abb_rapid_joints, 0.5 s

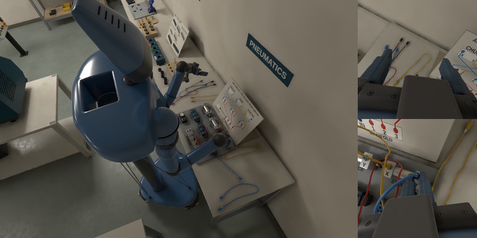R joints -6 -9 115 14 -74 -24, 489 -123 908, 50 29 -82, 50 -87 0, 12. L joints 20 5 140 0 -95 0, 504 371 1137, 72 26 -64, 34 -94 0, 94. Torso joints 736. Base. Camera 58 -660 2134, 12 56 -82, 94 -34 -10
T_ROB_R: MoveAbsJ [-5.5,-8.5,115.1,14.2,-74.2,-24.3], vmax, fine, tool0;
T_ROB_R: g_MoveTo 11.6;
T_ROB_L: MoveAbsJ [20.1,4.9,140.2,0.0,-95.0,0.0], vmax, fine, tool0;
T_ROB_L: g_MoveTo 94.0;
Set_torso [735.6];
Set_base [0.0,0.0,0.0];

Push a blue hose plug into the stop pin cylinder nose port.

T_ROB_R: MoveAbsJ [-5.5,-9.1,110.6,14.7,-69.3,-25.7], vmax, fine, tool0;
T_ROB_R: g_MoveTo 0.1;
T_ROB_L: MoveAbsJ [20.1,4.9,140.1,0.0,-94.9,0.0], vmax, fine, tool0;
Set_base [0.1,0.0,0.0];
